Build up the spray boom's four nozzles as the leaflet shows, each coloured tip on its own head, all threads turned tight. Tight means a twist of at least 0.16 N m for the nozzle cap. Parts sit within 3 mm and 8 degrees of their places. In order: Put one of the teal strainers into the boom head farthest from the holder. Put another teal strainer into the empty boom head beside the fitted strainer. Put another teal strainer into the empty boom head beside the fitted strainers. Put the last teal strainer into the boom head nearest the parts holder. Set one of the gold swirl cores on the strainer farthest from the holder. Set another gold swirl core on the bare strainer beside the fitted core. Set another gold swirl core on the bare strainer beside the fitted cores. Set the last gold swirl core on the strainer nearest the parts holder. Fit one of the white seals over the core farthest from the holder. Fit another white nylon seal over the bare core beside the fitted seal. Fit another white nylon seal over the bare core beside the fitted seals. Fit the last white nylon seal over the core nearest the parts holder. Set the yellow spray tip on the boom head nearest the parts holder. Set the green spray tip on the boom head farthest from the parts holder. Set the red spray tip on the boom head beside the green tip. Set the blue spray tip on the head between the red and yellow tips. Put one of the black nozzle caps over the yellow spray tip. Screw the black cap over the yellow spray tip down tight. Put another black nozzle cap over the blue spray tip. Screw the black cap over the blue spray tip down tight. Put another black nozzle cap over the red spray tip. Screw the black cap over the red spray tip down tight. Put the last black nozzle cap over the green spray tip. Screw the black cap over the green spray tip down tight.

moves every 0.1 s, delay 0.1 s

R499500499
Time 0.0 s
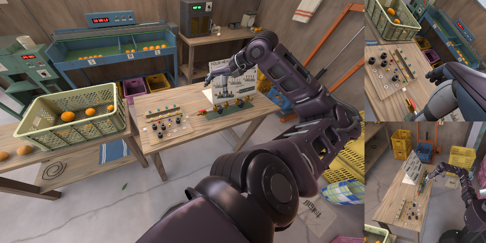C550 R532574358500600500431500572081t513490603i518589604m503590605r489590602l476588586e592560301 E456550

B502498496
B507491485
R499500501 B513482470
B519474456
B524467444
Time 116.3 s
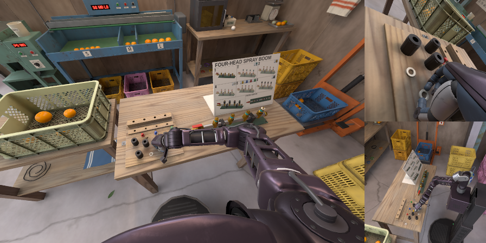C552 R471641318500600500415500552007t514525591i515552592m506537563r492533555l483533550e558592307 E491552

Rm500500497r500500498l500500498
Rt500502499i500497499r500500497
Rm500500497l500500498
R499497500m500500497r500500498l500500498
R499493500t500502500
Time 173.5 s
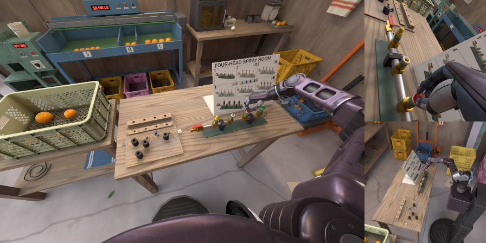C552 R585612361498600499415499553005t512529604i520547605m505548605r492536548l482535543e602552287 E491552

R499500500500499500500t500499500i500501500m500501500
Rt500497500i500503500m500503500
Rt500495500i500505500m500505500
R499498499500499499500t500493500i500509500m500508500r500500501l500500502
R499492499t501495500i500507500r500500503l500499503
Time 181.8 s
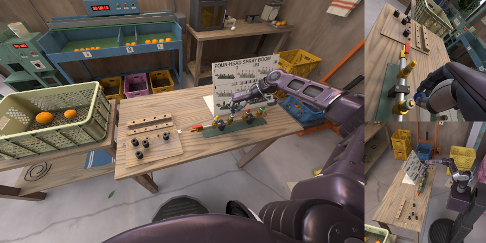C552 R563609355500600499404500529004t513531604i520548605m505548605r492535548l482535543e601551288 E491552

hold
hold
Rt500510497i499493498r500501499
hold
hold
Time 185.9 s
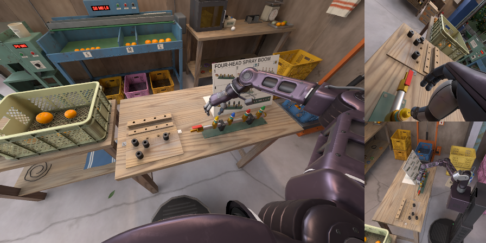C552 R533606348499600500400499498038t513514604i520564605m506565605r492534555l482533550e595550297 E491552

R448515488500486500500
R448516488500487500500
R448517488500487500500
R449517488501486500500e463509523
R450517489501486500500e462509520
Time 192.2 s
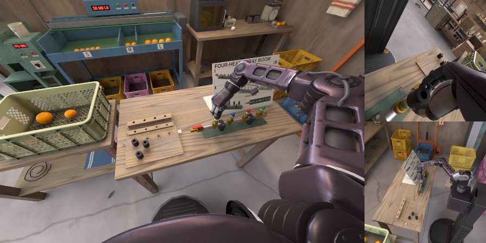C552 R541607349500600500416500446023t513520604i519556605m505555605r491536547l482535543e584546306 E491552

R499510499
R499510499
R499510499
R499510500
R499508500
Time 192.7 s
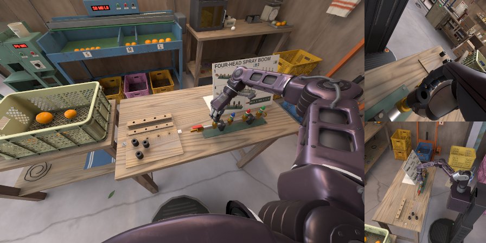C552 R541613349500600499416500446023t513520604i519556605m505555605r491536547l482535543e584549307 E491552

R499505499
R499502498
Rt500518495i499490497
R499501499t500520494m500493497
Rt501522493i499489497m500492497
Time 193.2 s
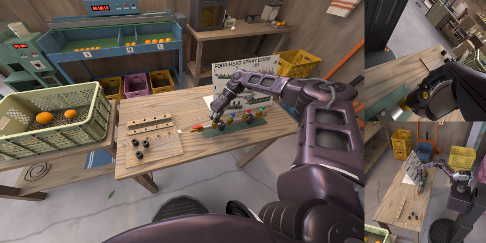C552 R541616349500600500416500446023t512520604i520555605m505554605r491536547l482535543e583551307 E491552

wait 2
R500501499500503500500
R501501499500510500500
R501501498500527499500
R501501499500544499500e531495474
R501501499501553500500
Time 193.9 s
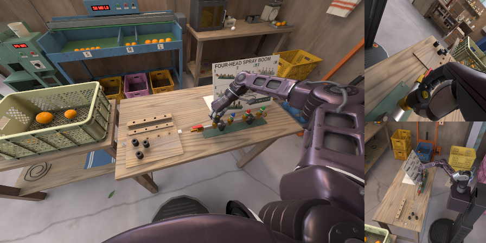C552 R542616349501600500402501479022t510521604i520556605m505556605r491536547l482535543e591550301 E491552

R501501499501554500500e526488470
R500501498500547500500
R500501499500539500500t505520494i498488496m500490496
R500502499500535500500
R500501498500533500500e506492491
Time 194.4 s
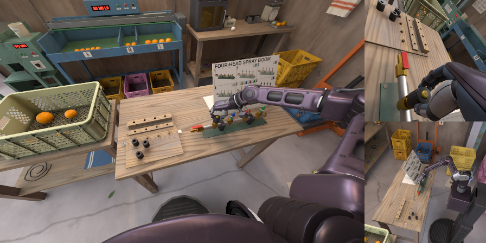C552 R542616349501600500413501550022t511521604i520556605m505556605r491536547l482535543e599545292 E491552

R499501497500531501500e506503492
R499502497500531501500e506512493
R499501497500534500500e504518496
R499501498500544499500t506521494
R500501498500551500500
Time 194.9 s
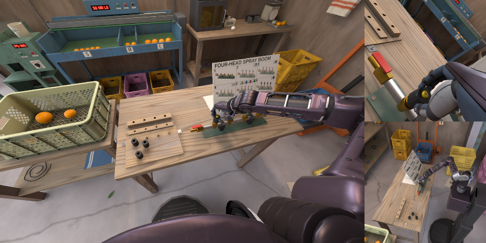C552 R542615349501600499465501594022t511521604i520556605m506556605r491536547l482535543e601547290 E491552

R499501499501554500500
R499501499501550500500t504514497i498492498m499493498e476502528
R498500499501534500500t500503500i500498500m500499500
R498500499500511500500t499499500i500501500m500502500
R499500499499479500500t500497500i500504500m501504500
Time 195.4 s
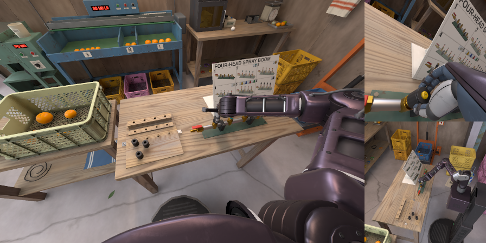C552 R542616349500600500531500595024t511519605i520556605m505557605r491536547l482535543e594549299 E491552

R499500499499456500500t501495500i500506500m500505500r500500501l500500501
R500499498500448500500t501496500i500506500m500505500r500499504l500498502
R500499498500449500500t501498500i500503500r500499503l501497503
R499499499501455500500t501500500m500501500r500498505l500499503e506490489
R499499500501462501500r500500503l500500502
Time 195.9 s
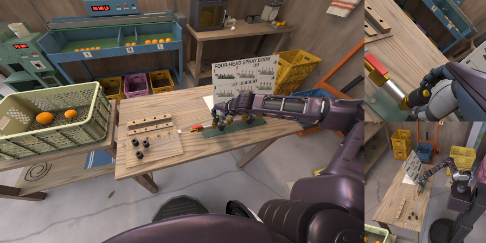C552 R542616349501600499450501586035t512515604i520563605m506563605r492535551l482533546e601548289 E491552

R500499501501466501500r500500503l500500501
R500499501500465500500r500500502l500500501e500508501
R499499500500463500500l500500501e498518505
R499500499500461500500r500500501l500500501
R498499499500457500500r500500501l501500501
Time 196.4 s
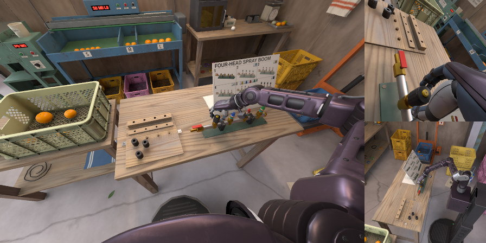C552 R542615349501600499411501545035t512516604i520563605m506563605r492534554l481533548e600549290 E491552

R498499499500449500500l501500501
R498499499500444501500t501505500i500495500m500495500l501500502e472516530
R498500499500442501500
R498500499500457500500t500505500i500495500m500495500e471502526
R499499499500482499500t500504500i500495500m500495500
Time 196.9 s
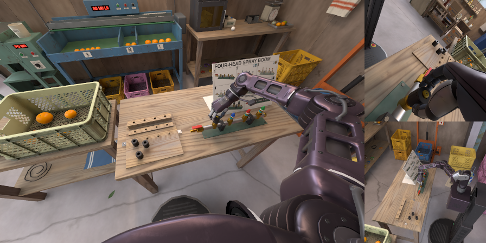C552 R542616349499600500410499456027t513519605i520559605m506559605r492534555l482533550e589557302 E491552

R500499499500511499500t500499500i500495500m500495500e507492494
R500500498500536499500t500502500i499499500m500499500
R501500498501550499500t501510498i499496499m499497499r500500499l500500499
R501500499501554500500t502519495i498493498m499493497r500500497l500500498
R500500500501552500500t503522493i498489497m499489495
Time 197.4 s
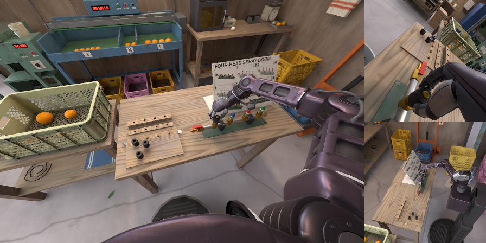C552 R542616349501600500400501498024t512521605i520557606m505558606r492534555l482533549e593554299 E491552

R499500500501546500500l500500498
R499499499501542500500i498487496m500488495r500500498l500500498
R499499499500539501500m500488496r500500498
R499499499500537501500r500500498l501501498e504493493
R499499499500537500500
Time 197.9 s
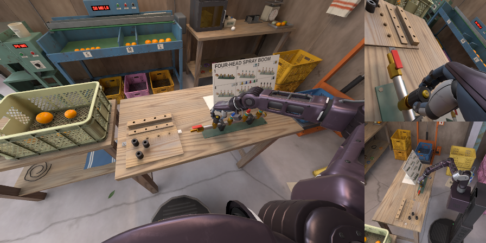C552 R542616349501600499433501574022t513522604i520557605m505557605r492534551l482534546e602549288 E491552

R499500499500540500500r500500498l500500498
R499499499501546500500
R499499499501550500500e487503518
R499499500501554500500r500501498l500501499
R499499500501545500500t500511498i499494499m500494498r500500499
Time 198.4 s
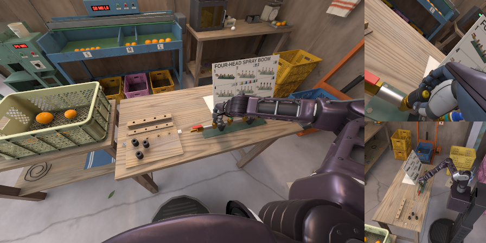C552 R542616349500600500499500600022t513522604i520557605m505556605r492534549l482534544e599551292 E491552

R499499499500528500500t500501500i500501500m500501500r500500501l500500501e485500517
R500499499500500500500t500498500i500503500m500503500l500499501
R500499499499470499500t501497500i500504500m500504500r500500501
R500500499499451499500t501495500i500506500m500506500r500500502l500500501
R500500499500446500500i500504500m500504500r500500504l501499502
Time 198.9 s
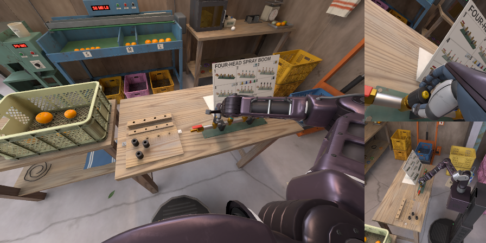C552 R542616349501600499504501600029t513518605i520560606m505560606r492534549l482534545e596551295 E491552

R499499499500448501500t500498500i500502500l501498503
R499499499500456501500r500500504
R499499500501461501500r500500502l500500501
R499499501501463501500r500500502l500500501
R499499501500463500500l500500501
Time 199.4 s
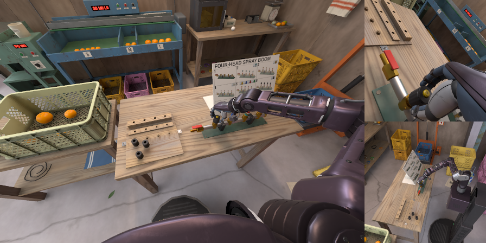C552 R542616349501600499430501571035t513515605i520563606m505563606r492534554l482532548e602549288 E491552

R499499500500462500500l500500501
R498499499500459500500l500500501
R498499499500452501500e484520518
R498499499500445501500t500506500i500494500m500494500l500501501
R499500499500442500500
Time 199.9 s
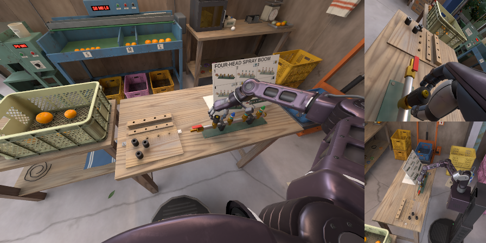C552 R542616349500600500400500503035t513516605i520563606m505563606r492534555l482532549e597553295 E491552

R498499499500448500500t499506500i500494500m500494500e465499533
R498499499500472500500t499505500i500499500
R499499499500500499500t500506499i500497499m500497499e499494501
R500500498501527499500t500514496i499493498m500495498r500500498l500500499e518494486
R500500499501545499500t501520493i499491497m500492496l501500498
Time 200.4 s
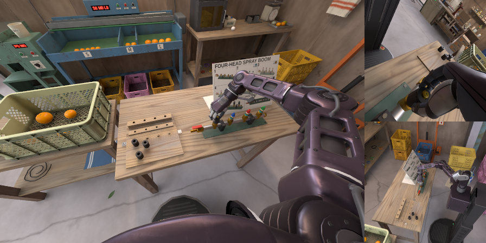C552 R542616349500600500407500464024t513521605i520557605m505557605r492534555l482533550e589554303 E491552

R500499499500553500500t501515495i499493498m500494497r500500497
R500499499500553500500t502515495m500493497l501500498
R499499499501548500500t503517495i498491498m500492497r500500498l500500498
R499499499501543500500t503519495i498490498m500490497r500500498l500500498
R499499499500539500500t503520494i498489497r500500498l500500498
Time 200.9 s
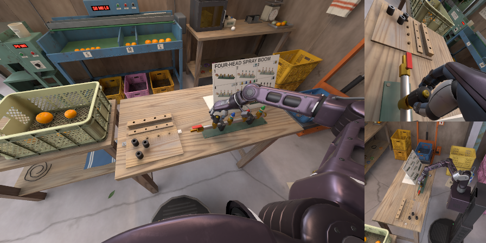C552 R542616349501600500409501542023t512522604i520557605m505557605r492534552l483533547e599552291 E491552

R499499499500538500500r500500498e504492493
R499499499500537500500r499500498l500501498
R499499499500539500500
R499500499500544500500
R499499500501549500500t504519494m500490496r500501499l500501499
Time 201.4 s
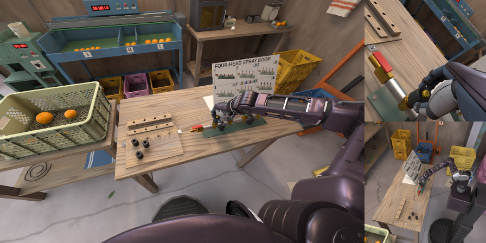C552 R542616349501600499457501590022t512522604i520557605m505557605r491534549l482534544e602550288 E491552

R499499500501552500500e484503522
R499499500501550500500t503514496i499493498m500493497
R499499500500535499500t500504499i500498499m500498499r500499500
R500499500500519499500t499499500i500501500m500502500r500499501l500499501e488498513
R500499499500508499500t500497500i500504500m500504500
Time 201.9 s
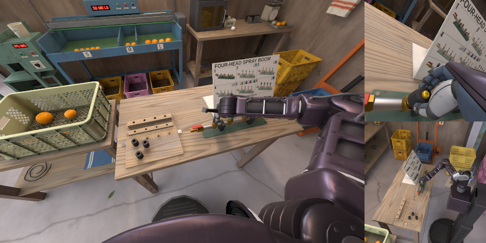C552 R542616349500600500533500595025t511520604i521557605m505558605r492534548l482534543e593552299 E491552

Rt501495500i500506500m500505500
Rt501495500i500506500r500500502l501499502
Rt501497500i500502500r500501504l501498502
R499500500500495500500l500499504
R499500500499475500500r500500503l500500503
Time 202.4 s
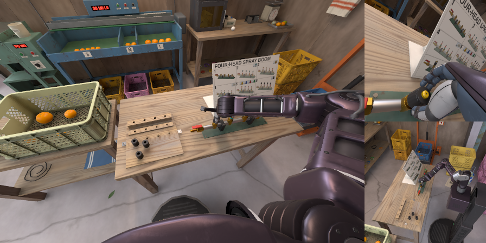C552 R542616349500600500534500594035t512515604i520563605m505563605r492534552l482532546e593551299 E491552

R500500499499455500500r500499502
R500499498500445500500r500500502l501500501
R500499498500445500500r500500502l500500501
R499499500500452500500l500500501
R499498501501460501500
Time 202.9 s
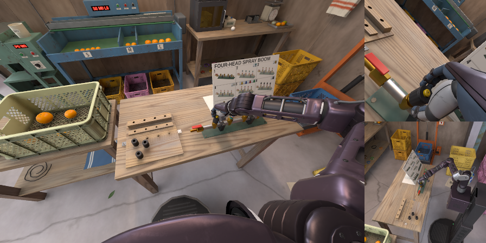C552 R542616349501600499455502589035t512515604i520563605m505563605r492534555l482532549e601550289 E491552

R499498501501465501500
R500499500500465500500
R499499500500462500500
R499500500500461500500
R498500499500455501500
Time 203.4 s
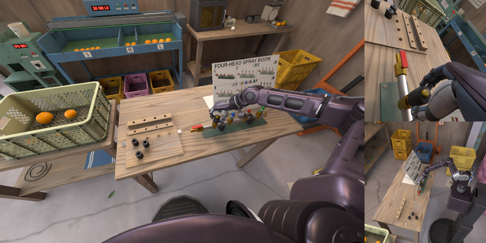C552 R542616349501600500410501543035t512515604i520563605m505563605r492534555l482533550e600550290 E491552

R498499499500448501500t500503500i499498500m500498500e479518524
R498499499500443501500t500505500i499495500m500495500
R498500499500443500500t500505500e464506534
R499499499500461500500t500505500i500496500m500495500
R499499499500488499500t500501500i500496500m500495500
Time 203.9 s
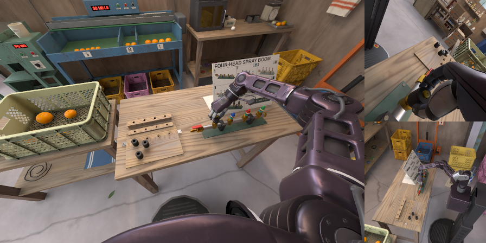C552 R542616349499600500412499453027t513519605i520559605m505559605r492534555l482533550e588556303 E491552

R501500498500517499500t500499500i501500500m500495500e512495490
R501500498501540499500t500507498i500498499m500498499
R501500499501552499500t502516496i499495498m500495497r500500498l500501498
R501500499500555500500t502521494i499490498m499490496l501500498
R500499499500551500500i499490498m499488496r500500497l501501498
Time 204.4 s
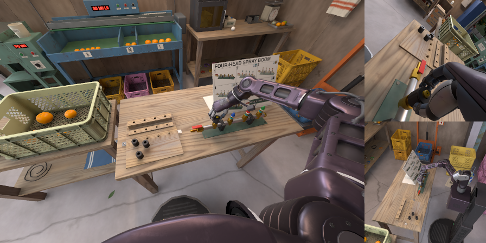C552 R542617349501600500400501502023t512522604i520558605m505558605r492534554l482533549e594554298 E491552

R499499499501545500500i498489497l501501498
R499499500501541500500r500500498l500500498
R500499499501539501500r500500498l500500498
R500499499501537501500r500500498l500500498e505495494
R499500499500537500500
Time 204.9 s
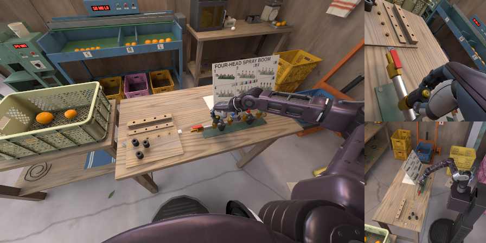C552 R542617349500600499430501572022t512522604i520557605m505557605r492534551l482534545e602551288 E491552

R499500499500541500500r500500498l500501498
R499499500501547500500
R500499500501550500500e486504519
R500499500501553500500t501516495i499491497m500491496r500501499
R500499500501542500500t500508498i500496499m500496498
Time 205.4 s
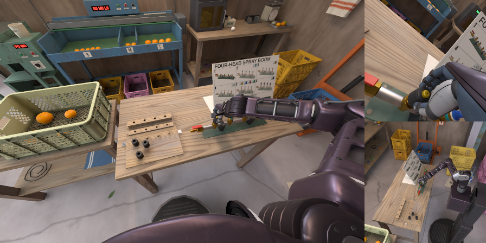C552 R542616349500600500513500599022t513522604i520557605m505556605r492534549l482535543e597552295 E491552

R500499500500524500500t499500500i500501500m500501500r500500501e487497515
R500499499500494499500t500498500i500503500m500503500r500499501
R500499499500464499500t501497500i499505500m500505500
R500500498499448500500i500505500m500505500
R500500498499446500500t500498499i500502500
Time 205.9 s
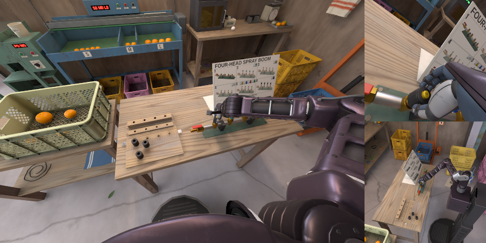C552 R542616349501600499500501600030t513518604i520560605m505560605r492533549l482535543e597551295 E491552

R499499499500450501500t500498500i500501500m500502500r500500502l500500501
R498499500501456501500l500499504
R499498501501461501500r500501504
R499498501500464501500m501500500l500499502e496496504
R499499500500463500500r499501503l500500501
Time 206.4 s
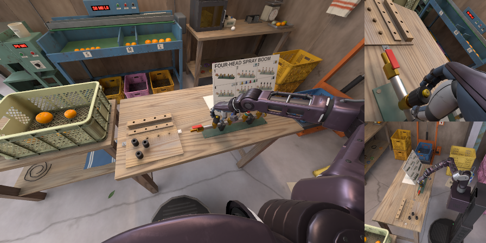C552 R542616349501600499428501569034t512516604i520562605m505563605r492534552l482534547e602549288 E491552

R499499500501462500500r500500502l500500501
R498500499500458501500
R498500499500451501500l500500501e482518521
R498499499500445500500t500505500i500496500m500495500r500500501l501499502
R498500499500442500500
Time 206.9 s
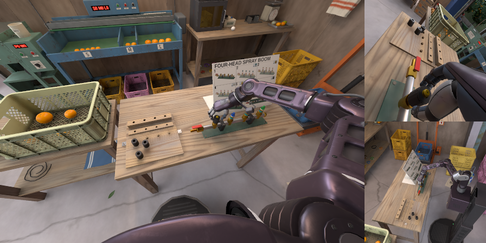C552 R542616349501600500401501488033t513517604i520561605m506562605r492534555l482533549e593555298 E491552

R498499499500452500500t500505500m500495500e467500531
R499499499500477500500t500504500i500496500m499500500l500500501
R500498499500505500500t500499500m500501500
R501500498500532499500t500502499i500501500m500499499
R501500498500548499500t501510497i499497499m500494498r500500498l500500499
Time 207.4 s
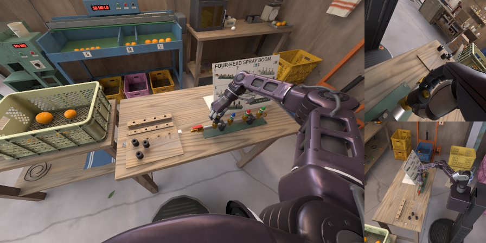C552 R542616349500600499409500459027t512519605i520558605m505559605r492534556l482533550e587555304 E491552

R500499499501554499500t502518495i499493498m500490497l500500498
R499499500501553500500t502520494i499490497m499488496r500500497l501500498
R499499500501547500500t502518495l501500498e519488478
R499499500501542500500r500500498l501500498
R499499500501539500500i498491498r500500498l500500498
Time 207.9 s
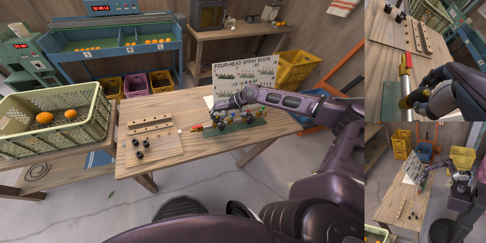C552 R542617349501600499411502545022t513523604i520558605m505557605r492534553l483533548e600552291 E491552

R499499499500538501500m500490497r500500498l500500498
R499499499500537501500
R499499500500539500500t501518494r499500498l500500498e499500502
R499499500501544500500
R500499500501549500500r500500498l500501499
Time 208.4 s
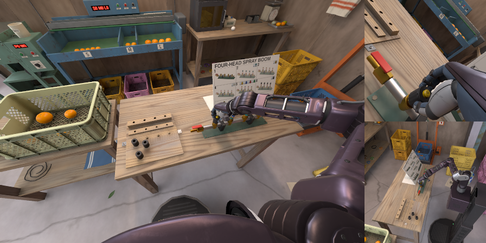C552 R542617349501600499460501592022t513523604i520558605m504558605r492534550l482533545e602550288 E491552

R500499500501553500500
R500499501501548500500t500511497i499494499m500494498e479501526
R500499500501531500500t500502500i500499500m500499500r500500501l500499500
R500499500500507500500t500499500i500502500m500502500
R500499500499476500500t500497500i500504500m500504500
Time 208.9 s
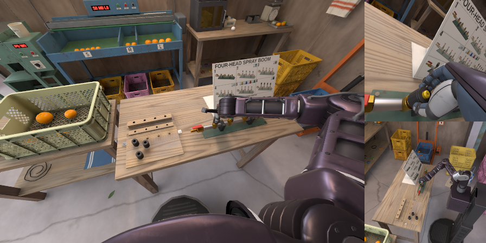C552 R542617349500600500529500596025t513520604i520558605m505558606r492534549l482533544e594552298 E491552

R501499499500454500500i500505500m500505500e522494475
R501500498500446500500i500502500
R499500498500447500500t500498500l500500501
R498499500500454500500t500498500i500501500r500500502l500500502
R499498501501461501500l500500502
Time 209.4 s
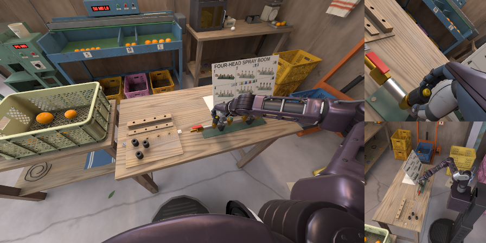C552 R542617349501600499447502585033t513517604i520562605m505563606r492534550l482532545e601549289 E491552

R500499501500465501500i500501500
R500499500500465500500t500499500m501500500r500500502l500500503e498506504
R499499500500463500500l500501503
R498500499500460501500r500500502
R498499499500454501500r500500502l501500501e486520516
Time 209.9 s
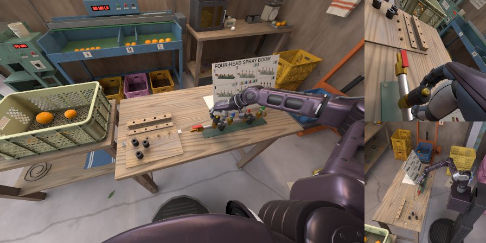C552 R542616349501600499406501535034t513516604i520563605m505563606r492534553l482533549e599551292 E491552

R498499499500448500500t500503500i500497500m500496500r500500502l501500501
R498500499500443500500t500504500i500495500m500494500
R498499499500444501500t500504500e464502534
R498499499500460500500t500504500i500495500
R499499499501482500500t500501500i500495500m500500499
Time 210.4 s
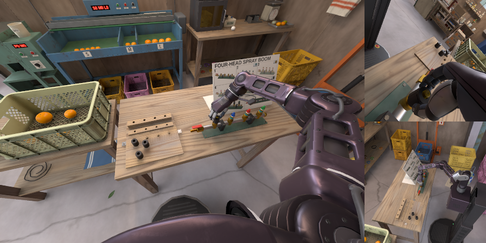C552 R542616349499600499412499452027t513519604i520559605m505558606r492534555l482533550e588557303 E491552

Ri500499500m500498499
R501499498500500499500t500509498i499496499m500495498r500500499l500500499
Rt501517495i499493497m499491497r500500498l500500498
R500500499500502499500t502521494i499490497m499489497r500500497
R500500499500518500500t502514496i499492498m500492497l500500498e512493491
